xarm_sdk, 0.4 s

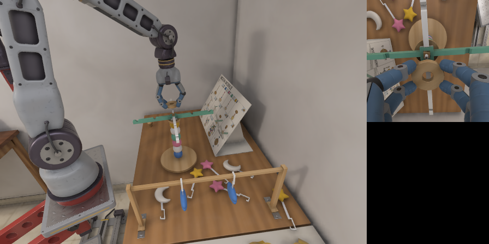R 703 70 1049, 1 0 -100, -93 37 -1, 34, tips 19 -24 146, 18 25 146, -18 26 146, -18 -26 146. Base. Camera 457 -575 1382, 35 77 -53, 89 -45 -8
arm.set_servo_cartesian([702.7, 70.4, 1048.9, -179.7, 0.4, -111.9])
arm.set_gripper_position(226)
arm.move_thumb(18.6, -24.1, 146.2)
arm.move_index(18.4, 25.4, 146.4)
arm.move_middle(-18.4, 25.6, 146.3)
arm.move_ring(-18.4, -26.4, 146.1)
base.move(0.0, 0.0, 0.0)

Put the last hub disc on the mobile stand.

arm.set_servo_cartesian([700.5, 62.5, 1046.8, -179.8, 0.1, -111.9])
arm.set_gripper_position(126)
arm.move_thumb(18.4, -18.7, 144.4)
arm.move_index(18.4, 17.6, 144.3)
arm.move_middle(-18.4, 16.7, 144.0)
arm.move_ring(-18.4, -18.5, 144.1)
base.move(-0.1, -0.1, 0.0)
